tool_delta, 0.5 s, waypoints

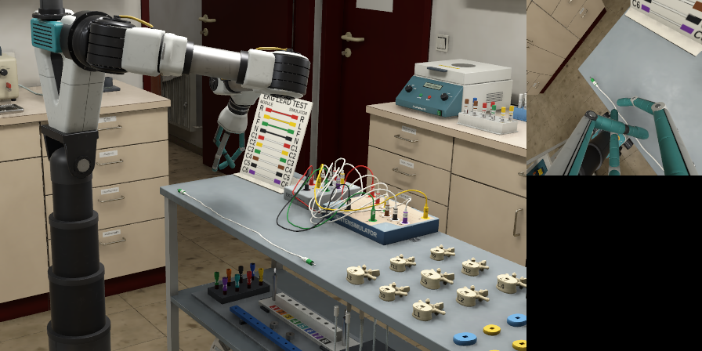R -124 648 2284, -30 89 34, 68 45 -58, 40, tips 0 53 154, 11 6 199, -12 7 200. Base. Camera 763, 0 28 96, 100 -2 0

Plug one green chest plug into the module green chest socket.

R476446556519507522501t500500500i500500500m500500499 B500500500
